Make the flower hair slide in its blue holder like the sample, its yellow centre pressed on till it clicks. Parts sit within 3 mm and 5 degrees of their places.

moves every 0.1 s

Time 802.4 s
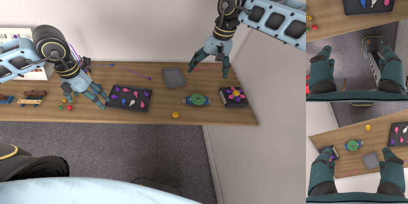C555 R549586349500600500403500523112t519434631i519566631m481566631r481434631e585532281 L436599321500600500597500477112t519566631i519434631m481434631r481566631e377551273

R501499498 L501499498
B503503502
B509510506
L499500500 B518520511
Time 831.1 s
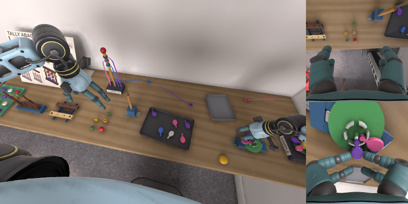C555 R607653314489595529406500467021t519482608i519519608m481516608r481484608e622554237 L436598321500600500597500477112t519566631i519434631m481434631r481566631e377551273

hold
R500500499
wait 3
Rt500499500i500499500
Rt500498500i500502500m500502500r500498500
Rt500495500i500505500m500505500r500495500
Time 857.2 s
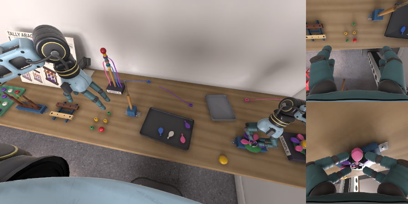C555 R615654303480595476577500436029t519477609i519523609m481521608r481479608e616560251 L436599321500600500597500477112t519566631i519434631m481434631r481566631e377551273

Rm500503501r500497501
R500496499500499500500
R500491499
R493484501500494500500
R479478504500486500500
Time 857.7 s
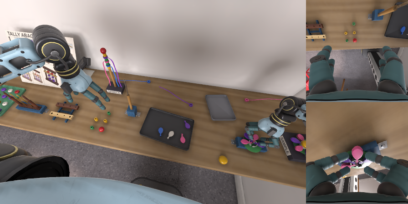C555 R614651303481595476578500438030t519477609i519523609m481523609r481477609e617559251 L436599321500600500597500477112t519566631i519434631m481434631r481566631e377551273

R463476508500478500500
R448479511500471500500
R439485513500468500500
R434490514500466500500e482494532
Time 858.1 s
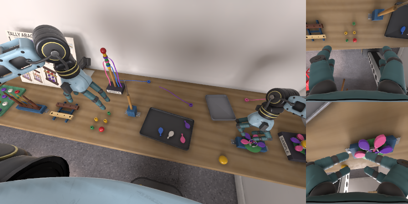C555 R600645306489595472593500462030t519477609i519523609m481523609r481477609e615556254 L436599321500600500597500477112t519566631i519434631m481434631r481566631e377551273

R432494514500466500500
R432497514500465500500
R432500513500466500500
R432502513500466501500
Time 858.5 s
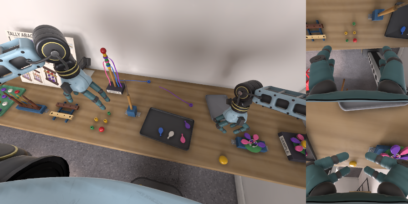C555 R579643310501595469600499501030t519477609i519523609m481523609r481477609e607555266 L436599321500600500597500477112t519566631i519434631m481434631r481566631e377551273

R432505513500466501500
R432508513500465501500
R436511513500467500500
R443515511500469500500
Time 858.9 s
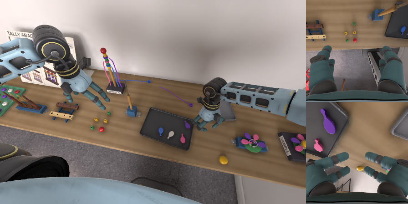C555 R557646315512595471592500539030t519477609i519523609m481523609r481477609e593558278 L436599321500600500597500477112t519566631i519434631m481434631r481566631e377551273

R455517508501475501500
R470517505501482501500
R483514502501489501500
R493510501
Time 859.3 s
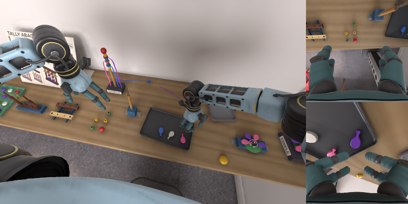C555 R545651317519595475580500559030t519477609i519523609m481523609r481477609e582562283 L436599321500600500597500477112t519566631i519434631m481434631r481566631e377551273

hold
hold
hold
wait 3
R502500499
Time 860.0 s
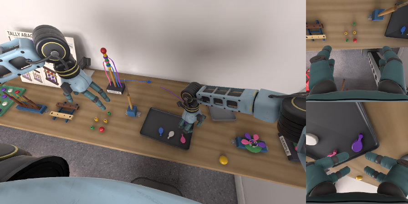C555 R544653317519595475579500561030t519477609i519523609m481523609r481477609e581563283 L436599321500600500597500477112t519566631i519434631m481434631r481566631e377551273

hold
hold
hold
hold
R501504498
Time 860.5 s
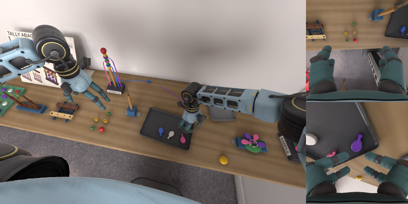C555 R545653317519595475579500561030t519477609i519523609m481523609r481477609e581563283 L436599321500600500597500477112t519566631i519434631m481434631r481566631e377551273

R501510499
R501514499
R500514499
R500512499
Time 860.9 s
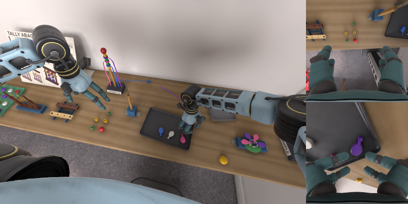C555 R545657317519595475579500561030t519477609i519523609m481523609r481477609e580565283 L436599321500600500597500477112t519566631i519434631m481434631r481566631e377551273

R500509499
hold
R501503498
hold
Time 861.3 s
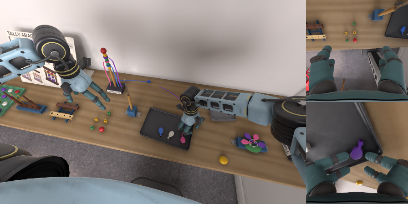C555 R545659318519595476579500561030t519477609i519523609m481523609r481477609e579567283 L436599321500600500597500477112t519566631i519434631m481434631r481566631e377551273

Rt500499500
hold
Rt500499501
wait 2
Rt500504501i500496501m500495500r500505500
hold
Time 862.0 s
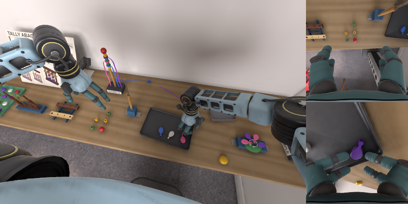C555 R545659318518595476579500561028t519478609i519522609m481521609r481479609e580567283 L436599321500600500597500477112t519566631i519434631m481434631r481566631e377551273

Rt500505500m500495500r500505500
R501502499t500504500i500495500m500496500r500504500
Rt500501499i500497499m500498499r500502499
Rt500501499m500498499r500502499
Ri500497499m500498499r500502499
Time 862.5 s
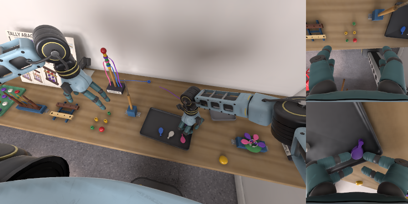C555 R545659318519595476579500561021t519481608i519519608m481517608r481483608e579567283 L436599321500600500597500477112t519566631i519434631m481434631r481566631e377551273

Ri500498500
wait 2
R500495498
R502487497500502500500e505490501
R513475492500510500500t500501500e519481497
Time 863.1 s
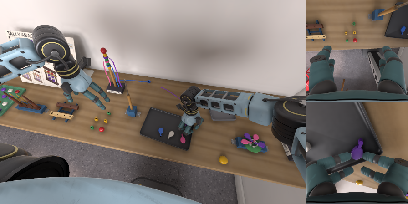C555 R545658317519595476580500560021t519481608i519518609m481515608r481485608e580566283 L436599321500600500597500477112t519566631i519434631m481434631r481566631e377551273

R526467486500519500500
R543467477499526500500
R555471471499531500500t500502500i500498499
R562478467499533500500
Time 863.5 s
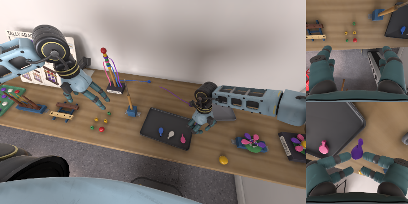C555 R556648312512595472592500539020t519482608i519518609m481515608r481485608e594558277 L436599321500600500597500477112t519566631i519434631m481434631r481566631e377551273

R565484465499534500500
R566490464499534500500
R567494463499534500500
R567498462499534500500
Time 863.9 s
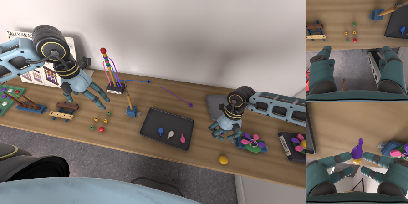C555 R577644301500595470600500502020t519482609i519518609m481515608r481485608e612554261 L436599321500600500597500477112t519566631i519434631m481434631r481566631e377551273

R567502463500534500500
R562506466500531500500
R554509470500528500500
R540510477499521499500e509500472
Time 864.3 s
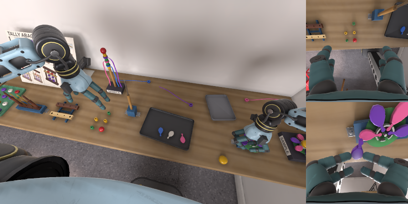C555 R597645291489595472594501467020t519482609i519518609m481515608r481485608e621554243 L436599321500600500597500477112t519566631i519434631m481434631r481566631e376551273

R526511484499515499500e504499487
R513510492e501500496
R506508496
R502506498
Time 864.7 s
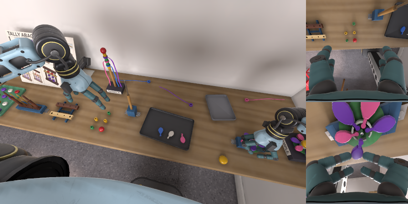C555 R604649287486595472589500455020t519482609i519518609m481515608r481485608e622554239 L436599321500600500597500477112t519566631i519434631m481434631r481566631e377551273

R500505499
hold
R499502499
R500501499
